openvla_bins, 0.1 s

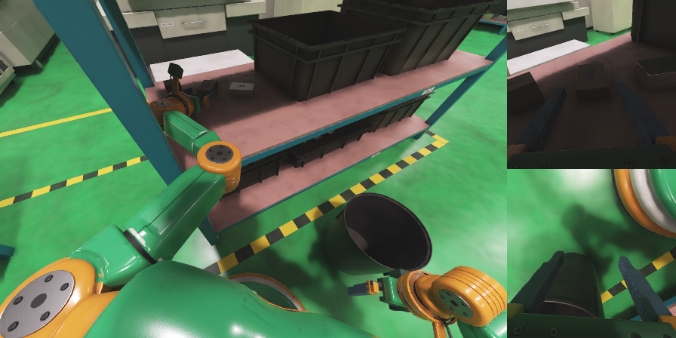R 285 308 403, 0 62 78, -95 -23 19, 80. L -169 -254 558, 14 -59 79, 99 13 -8, 76. Camera 782, 0 -62 -78

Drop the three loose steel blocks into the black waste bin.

128 128 128 128 128 128 255 128 126 129 127 127 127 241
